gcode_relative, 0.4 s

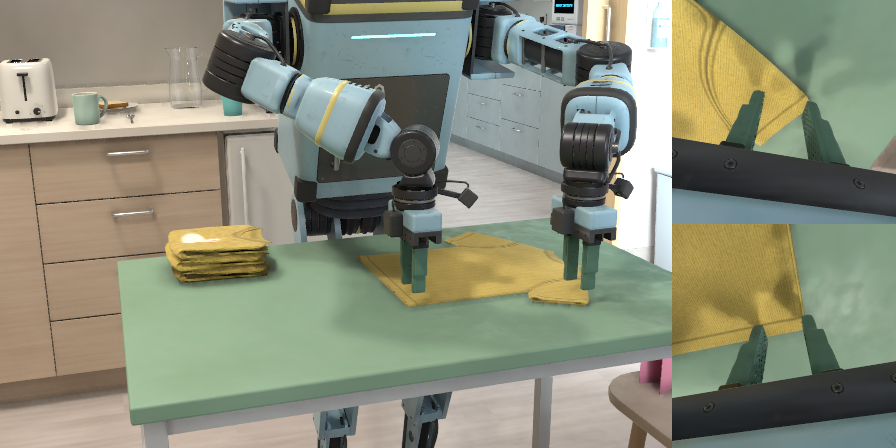R 530 -109 36, 1 -2 -100, 100 0 1, 35. L 606 139 37, -1 0 -100, 100 0 -1, 39. Base. Camera 1698 -567 469, -93 26 -26, 28 96 -2

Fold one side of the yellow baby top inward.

T1 G91 G1 X-0.8 Y-0.4 Z-2.7
T2 G91 G1 X0.1 Y0.8 Z-2.7
